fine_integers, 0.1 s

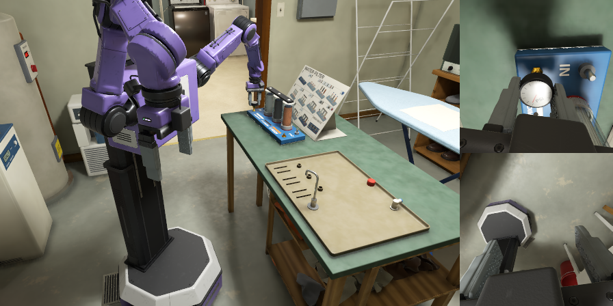R 421 -385 415, 0 0 -100, 0 -100 0, 94. L 146 735 89, 0 0 -100, 82 57 0, 40. Base. Camera 755 -787 736, -39 77 -51, 89 45 -1
42089,-38487,41545,-31407,-2,30,9400,14636,73484,8918,14550,27795,-43,4006,0,0,0

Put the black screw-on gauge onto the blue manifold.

42001,-38340,41624,-31413,8,40,9400,14603,73561,8103,14523,27758,38,3024,-13,-1,4
